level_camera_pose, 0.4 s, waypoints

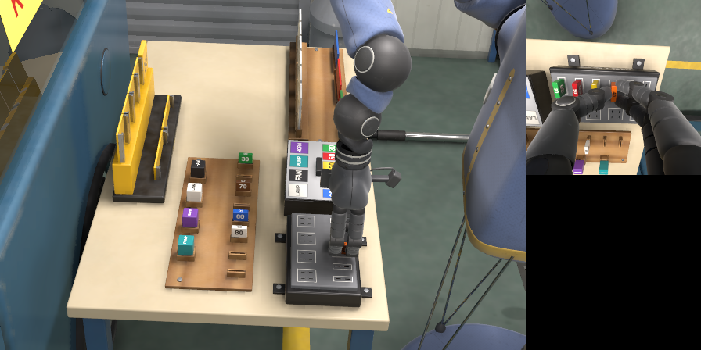R 170 993 1162, -1 100 -1, -5 -1 -100, 2, tips 0 -12 176, 15 12 178, -15 12 178. Camera 1067, 2 59 81, 100 -3 0
R543748541499600499495499400002t500500500i500500500m500500500

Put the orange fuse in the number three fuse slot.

R543753541499600499495499400000t500531481i500474487m500473486
